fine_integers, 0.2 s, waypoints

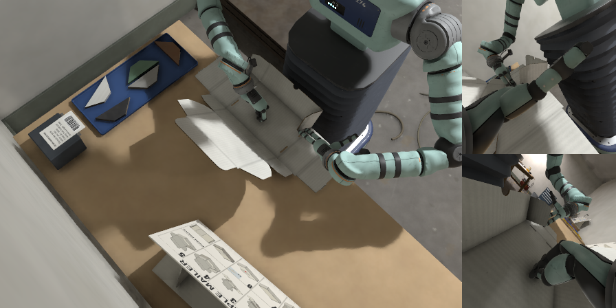R 371 -46 812, 2 13 -99, 10 99 13, 0, tips 11 43 101, 16 31 100, 4 41 102. L 336 179 822, -27 -3 -96, 9 99 -6, 81, tips 102 -1 27, 22 -120 82, 4 -129 86. Base. Camera 978 390 2194, -30 -27 -92, -69 73 1
37108,-4592,81170,1545,31199,2094,0,1128,4294,10076,1648,3110,10048,389,4095,10248,33568,17942,82157,-1445,-28621,612,8060,10220,-81,2658,2226,-11983,8231,362,-12912,8573,0,0,0

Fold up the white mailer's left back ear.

37130,-4840,79938,1599,31276,2006,0,1728,7161,8080,1616,1687,9021,367,2892,9809,34978,21427,82401,-1085,-28810,686,8060,10218,-72,2657,2238,-11972,8109,419,-12904,8607,3,-1,0
